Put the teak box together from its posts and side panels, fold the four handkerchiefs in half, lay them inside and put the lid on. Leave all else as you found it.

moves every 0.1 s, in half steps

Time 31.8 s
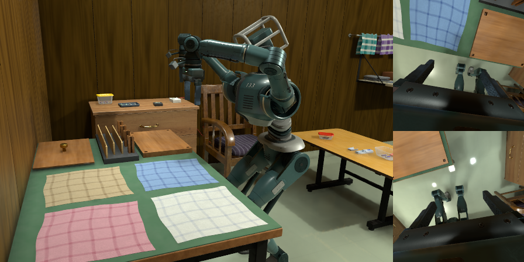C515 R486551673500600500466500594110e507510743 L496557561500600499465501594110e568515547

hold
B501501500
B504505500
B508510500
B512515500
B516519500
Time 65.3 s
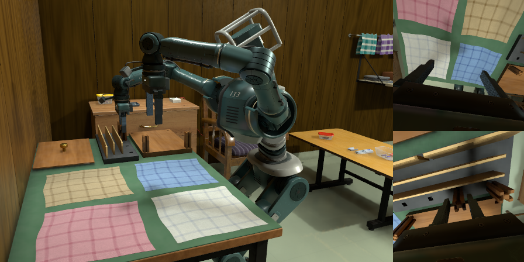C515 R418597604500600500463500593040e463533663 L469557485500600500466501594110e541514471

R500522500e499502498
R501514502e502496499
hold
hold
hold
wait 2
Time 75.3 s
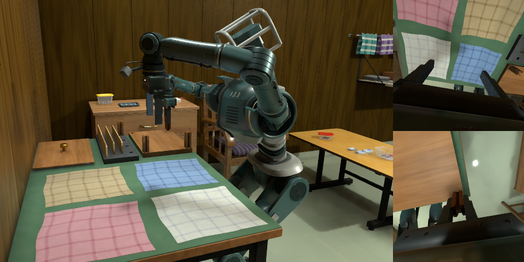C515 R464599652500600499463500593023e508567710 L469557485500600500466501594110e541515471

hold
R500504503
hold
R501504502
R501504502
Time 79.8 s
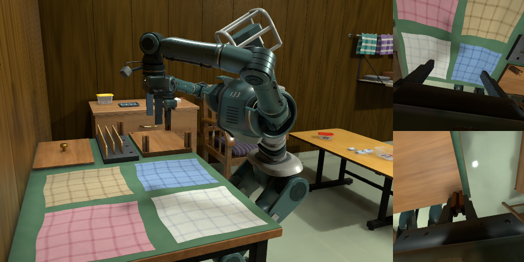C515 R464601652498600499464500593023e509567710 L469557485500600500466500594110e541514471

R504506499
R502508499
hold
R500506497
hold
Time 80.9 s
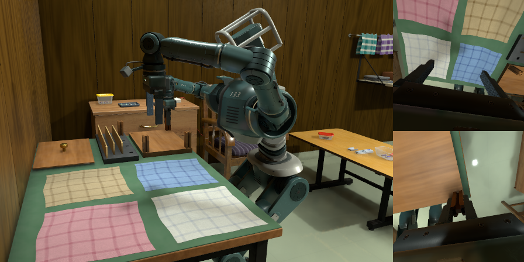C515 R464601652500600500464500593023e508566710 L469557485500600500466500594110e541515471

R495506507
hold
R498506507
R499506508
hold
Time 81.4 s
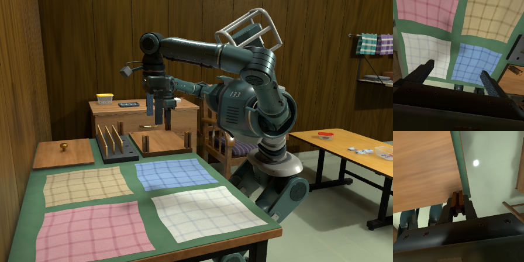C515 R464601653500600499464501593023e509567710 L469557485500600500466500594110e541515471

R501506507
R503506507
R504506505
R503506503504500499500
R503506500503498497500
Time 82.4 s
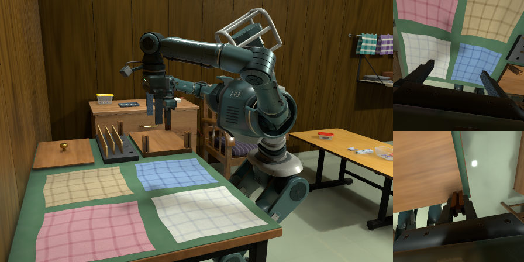C515 R464601652499600501463499593023e508566710 L469557485500600499466501594110e541515471

R500508497
R502506496
R501506494
R499506493
R498506491
hold
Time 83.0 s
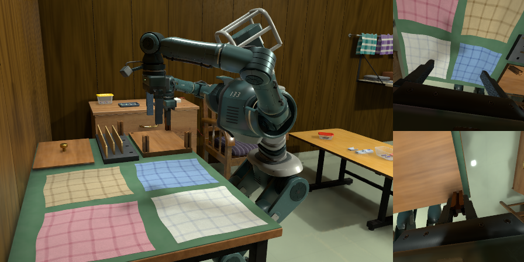C515 R464601652500600502463498593023e507565710 L469556486500600499466501594110e541515471

R495506491
R495506494
R496506495
R499506498
R498506501496502501500
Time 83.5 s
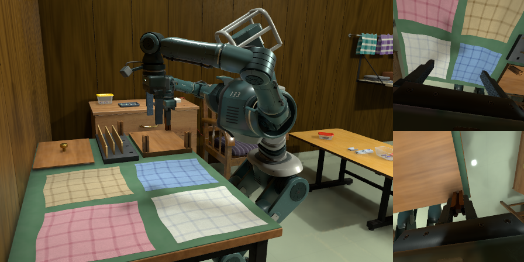C515 R464601652500600501463499593023e508565710 L469557485500600500466501594110e541515471

R500506503
R501504504498502501500
R503506503
hold
hold
R501506504
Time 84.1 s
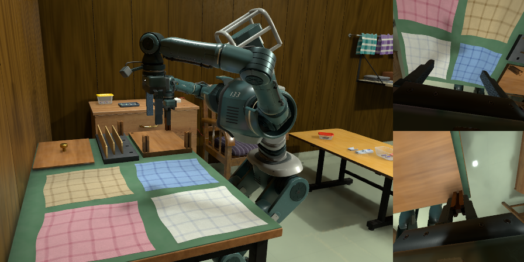C515 R464601652499600500464500593023e509567710 L469557485500600500466500594110e541515471

R499506506
R499506506502500499500
R502506506
R502508506503504500500
R501508507
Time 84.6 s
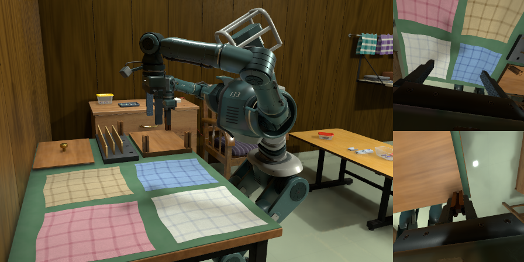C515 R464601652499600499464501593023e509567710 L469557485500600500466500594110e541514471

R501506507502500499500
R502506509502496499500
R502508509504494499500
R501508507504498499500
R501508504502502499500
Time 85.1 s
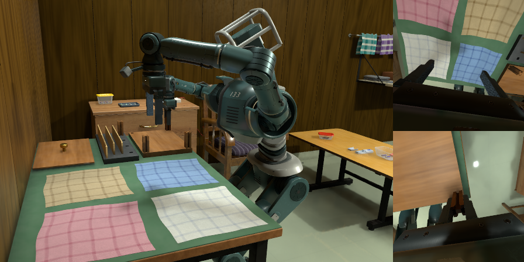C515 R464601653499600498462501593023e510567710 L469557485500600500466500594110e541514471

R500508503
R500508500499502498500
R500510500496502498500
R498500501500500500500
hold
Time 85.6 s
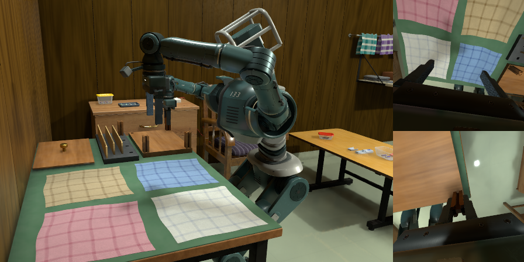C515 R464601653500600497464502593023e510567710 L469557485500600500466500594110e541515471

hold
hold
hold
R500500500500500500517
hold
hold
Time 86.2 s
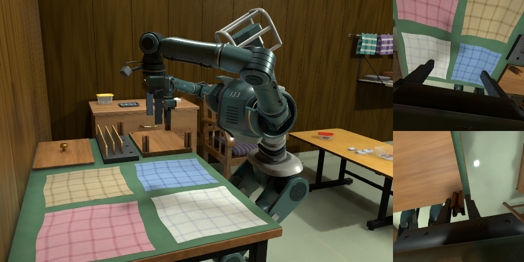C515 R464601653500600498463502593031e510567710 L469557485500600500466501594110e541514471

hold
hold
hold
R500496500
R500490500
R500482500
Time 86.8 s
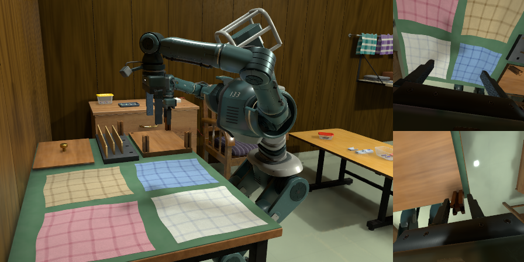C515 R464600653499600498463502593040e509567710 L469557485500600499466501594110e541514471

R500472500
R500462500
R499454498
R496448498
R491450495
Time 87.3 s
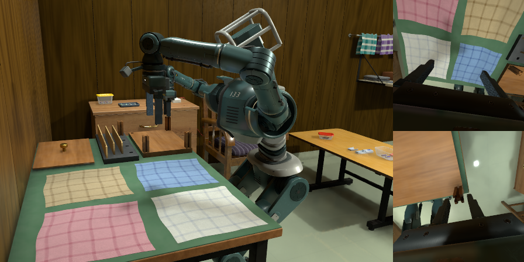C515 R464588652499600498463502593040e506563709 L469557485500600499466501594110e541515471

R473468486
R457486478
R449498475
R446500474501500502500
R445502473
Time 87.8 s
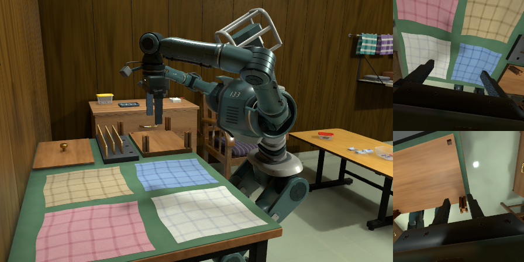C515 R451585646499600498463501593040e496554705 L469557485500600499466501594110e541514471

R445502473e460462473
R445502473500500500500e462462472
R446498474e462464469
R445500473501500502500
R445500473
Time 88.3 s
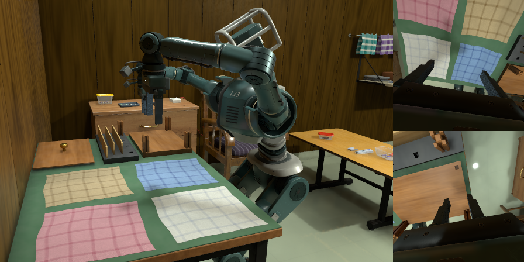C515 R436585639500600499463501593040e485544697 L469557485500600499466501594110e541514471

R445500473
R445500473500500500500
R446502474
R447500473501500502500
R446500472
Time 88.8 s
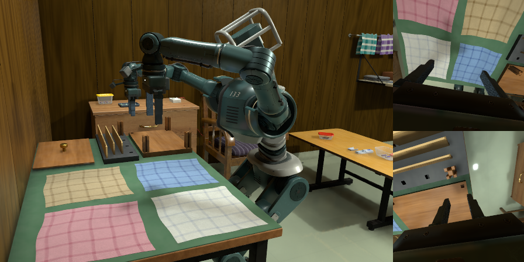C515 R422585631500600500463500593040e475539686 L469557485500600499466501594110e541514471

R445500473e464482449
R446502474e468486451
R451506475501500502500e471492454
R469526484e480504472
R485544494500502500497
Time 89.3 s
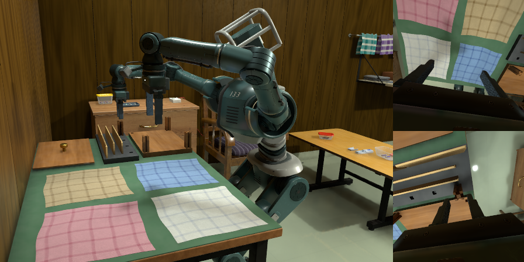C515 R410588625500600500463500593040e467536674 L469557485500600499466501594110e541514471

R494552499500502500497
R498550501
R501542502
R501534502
R500522500
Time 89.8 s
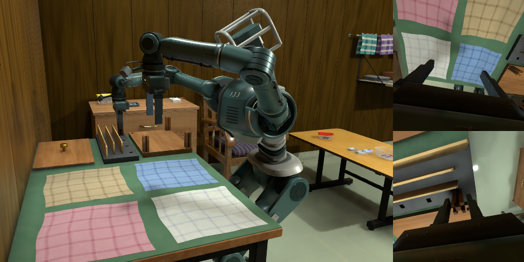C515 R410600625500600500464500593037e466541675 L469557485500600499466501594110e541515471

R500514500
hold
hold
hold
R500500500500498500463
hold
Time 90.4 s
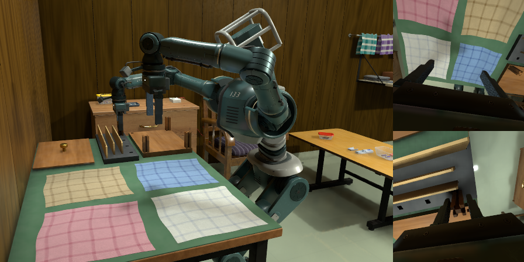C515 R410601625500600500464500593037e466542675 L469557485500600499466501594110e541515471

R500500500500500500500
hold
hold
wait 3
R500498500
R500492500
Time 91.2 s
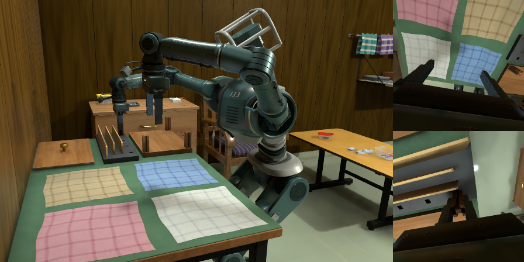C515 R410601625500600500463500593023e466542675 L469557485500600499466501594110e541515471

R500488500
R500488500
R500488500
R500488500
R500488500
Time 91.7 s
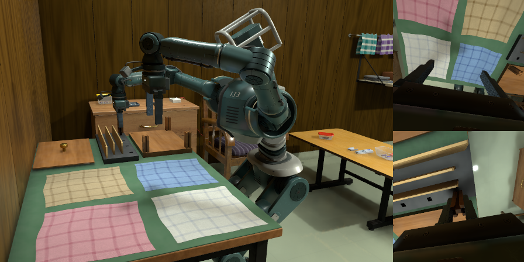C515 R410597625500600500463500593023e466541675 L469557485500600499466501594110e541515471

R499488498
R499490498
R500490500
R500488500
R500492500
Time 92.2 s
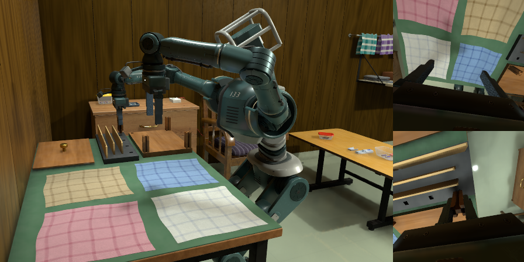C515 R410594625500600500463500593023e466540675 L469557485500600499466501594110e541515471

hold
hold
R503500503
R507498505
R510498510
R514496511
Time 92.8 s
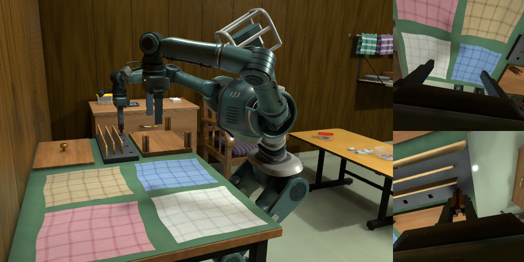C515 R411594626500600500463500593023e467540676 L469557485500600500466501594110e541515471

R518496516
R522496518e520494525
R524498520
R522500518499500498500
R521506519
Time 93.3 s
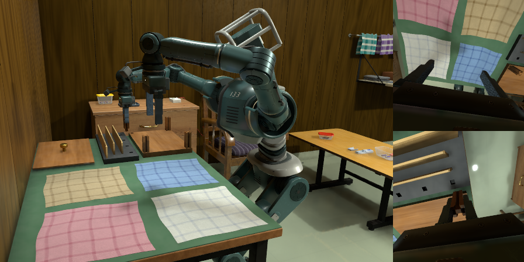C515 R416593631500600500463500593023e471540682 L469557485500600500466501594110e541515471

R521508519
R519508518
R517506515
R512504508
R507502505
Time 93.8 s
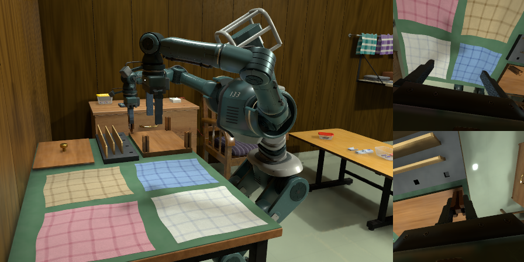C515 R421595635500600500463500593023e475542687 L469557485500600500466501594110e541515471

R503502503
hold
R500500500
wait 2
R502502499
R502504499
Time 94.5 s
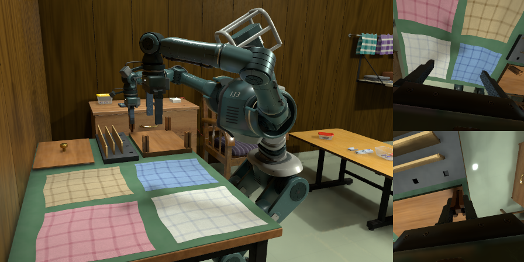C515 R422596635500600500463500593023e475542688 L469557485500600499466501594110e541515471

R500506500
R500510500
R501512502
R501510502
R500510500
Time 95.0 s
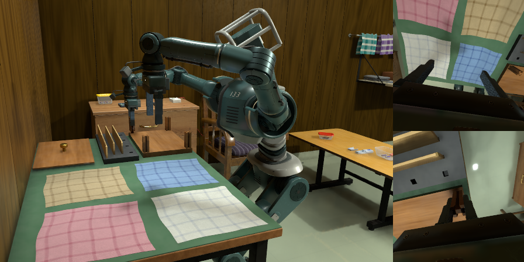C515 R422598635500600500463500593023e475543688 L469557485500600500466501594110e541514471

R500512500
R500512500
R500510500
R500510500
R500510500
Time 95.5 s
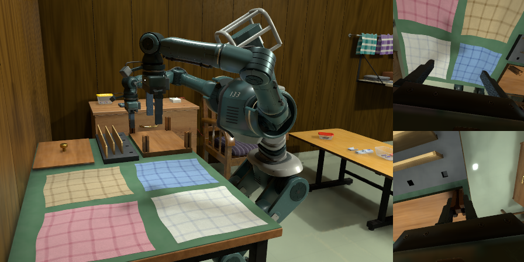C515 R422601635500600500463500593023e475544688 L469557485500600499466501594110e541515471

R500508500
R500510500
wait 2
R500508500500500500517
R500504500
hold
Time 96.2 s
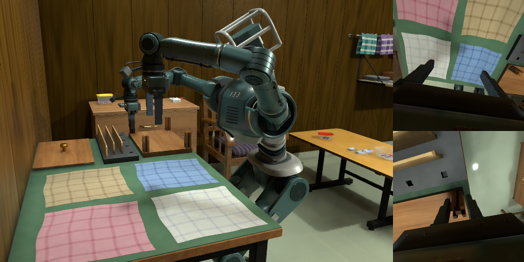C515 R422602635500600500463500593037e475544688 L469557485500600499466501594110e541515471

hold
R500498500
hold
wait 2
R500494500
R500484500
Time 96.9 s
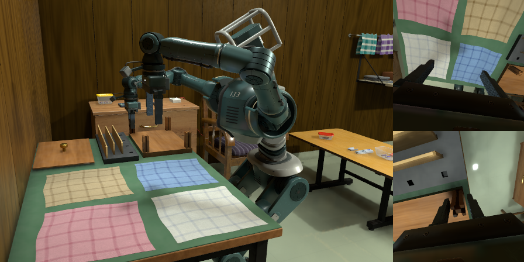C515 R422600635500600500463500593040e475544688 L469557485500600499466501594110e541514471

R500468500
R500454500
R499438498
R499434496500504500500e500472490
R497452487500512500500
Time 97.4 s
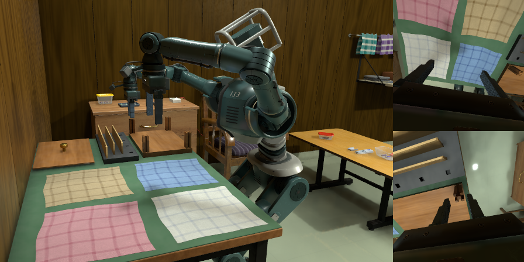C515 R422588635500600500464500593040e476540687 L469557485500600499466501594110e541514471

R496478480500522500497
R494496474500526500500
R495500471500528500500
R493502469500530500500
R495502471500530500500
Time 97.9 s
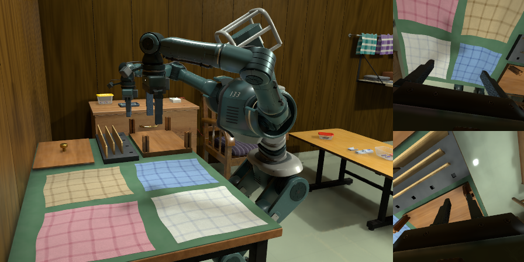C515 R420585627500600500491500600037e472537682 L469557485500600499466501594110e541514471

R495504471500530500500
R495502471500530500500
R495502471500530500497
R495502471501528502500
R495502468501528502500e491486476
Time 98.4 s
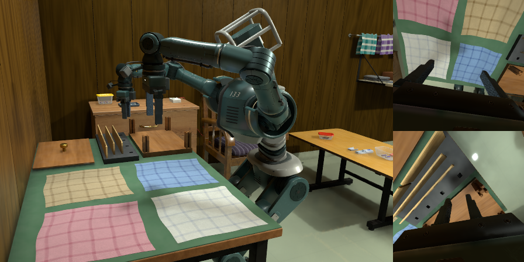C515 R419586619500600501518500598034e469535676 L469557485500600499466501594110e541514471

R495502471500530500500
R495502471500530500500
R495502471498528501500
R495502471498528501497
R495502471500530500500
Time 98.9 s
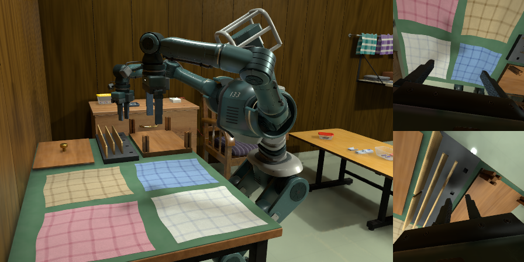C515 R418586612500600500542500591032e466533670 L469557485500600499466501594110e541515471

R495504471500530500500
R495504471500528500500
R495502471500530500500
R495500468500530500500
R495502468500530500497e493490472
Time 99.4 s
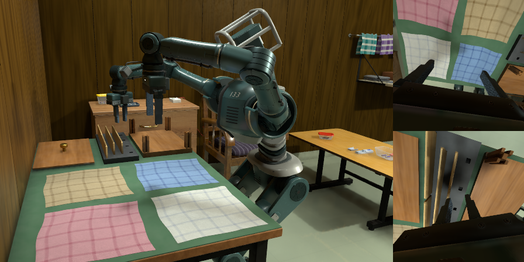C515 R416587603500600500568500574030e463531663 L469557485500600499466501594110e541515471

R495502471500530503500e494488474
R493502472500530503500
R495502471500528500500
R495504471500528500500
R495502471500530500500
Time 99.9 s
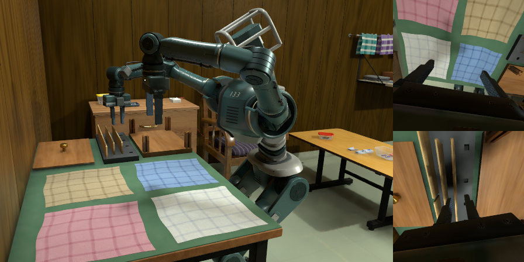C515 R415588595500600500585500552028e461530655 L469557485500600499466501594110e541514471

R496504473500530500497
R494510474500526500500
R498532481500518500500
R498554491500508500500
R500560497
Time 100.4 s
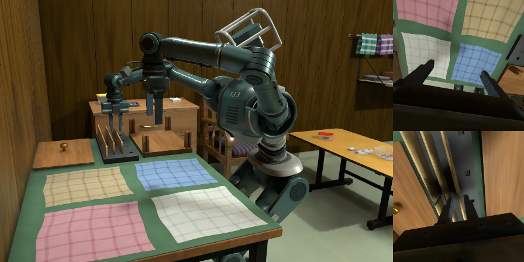C515 R414596590500600501593500537025e459532650 L469557485500600499466501594110e541514471

R500552500
R500536500
R500522500e500502500
R500510500
hold
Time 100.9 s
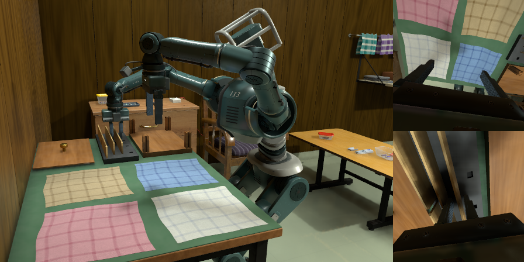C515 R414603590500600501593500537025e458535650 L469557485500600499466501594110e541514471

hold
R501500502500502500485
hold
R501500502
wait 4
R500500500500500500490
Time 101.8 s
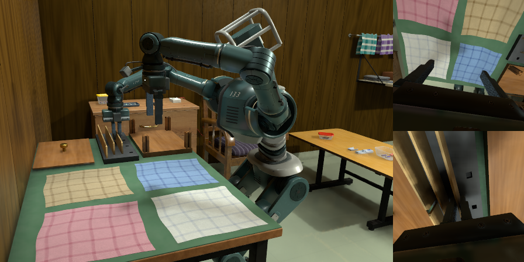C515 R414603590500600501593500536010e458535650 L469557485500600500466501594110e541514471

hold
hold
hold
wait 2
R500498500
R500492500
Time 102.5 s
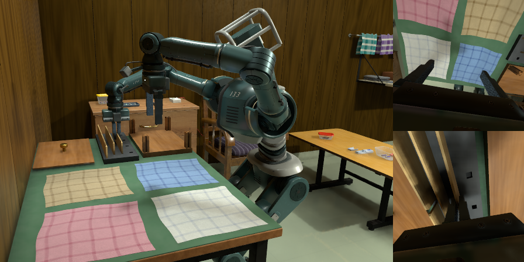C515 R414603591500600501593500536005e458535650 L469557485500600499466501594110e541514471

R500488500
R500488500
R500488500
R500488500
R500488500
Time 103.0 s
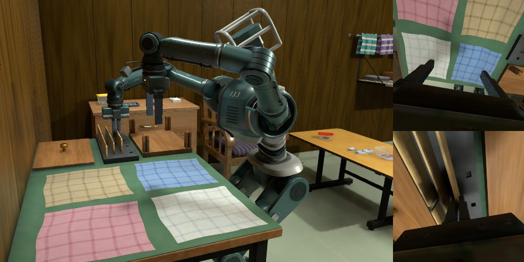C515 R414600591500600501593500536005e458534650 L469557485500600499466501594110e541514471

R500488500
R500488500
R500488500
R500490500
hold
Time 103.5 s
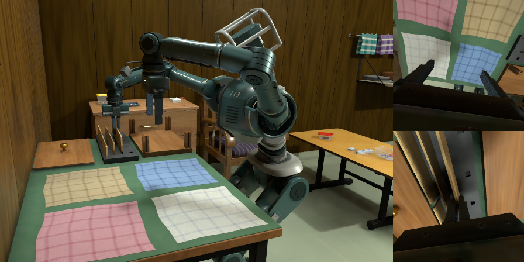C515 R414597591500600501593500536005e459533650 L469557485500600499466501594110e541514471

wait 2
R502496499
R502490499
R500480500
R498472501
R500462500500498500500
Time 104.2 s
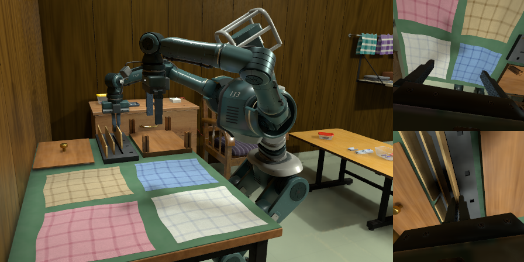C515 R414594591500600500593500536005e459531650 L469557485500600499466501594110e541514471

R502452499
R500448500
R500450500
R501452502
R507456502
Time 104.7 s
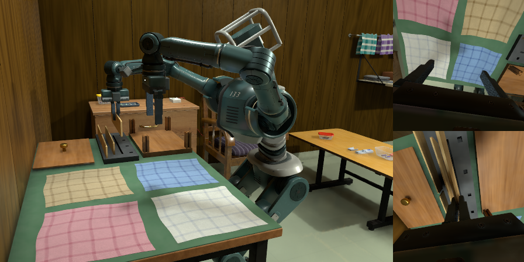C515 R415580591500600501593500537005e461527649 L469557485500600499466501594110e541514471

R519470508e514480514
R533486515497500500500
R539494520
R543498522
R545500520
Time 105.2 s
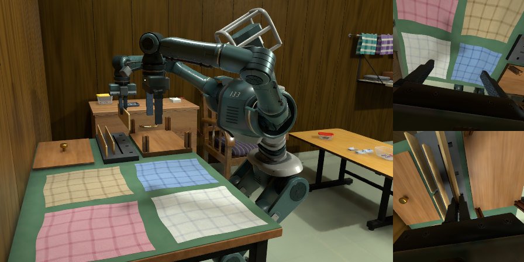C515 R423576595500600499593501537005e465524658 L469557485500600500466501594110e541514471

R545500520
R544504519
R541510518
R531516513e512500524
R522518508
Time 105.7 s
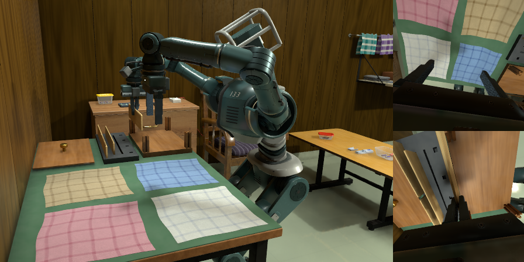C515 R434578600500600499593501537005e469524667 L469557485500600500466501594110e541514471

R514514504
R508508504
R504504502
hold
hold
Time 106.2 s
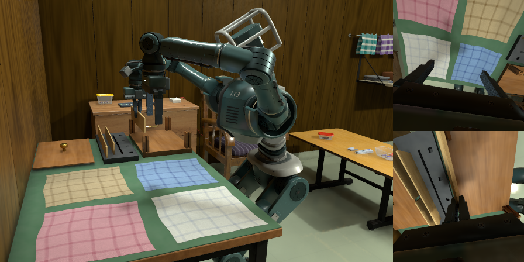C515 R436580601500600500593500537005e469524668 L469557485500600500466501594110e541514471

hold
R500500500
R500502500501500502500
R500504500
R501506502503500500500
R501508502503500500500
R500508500
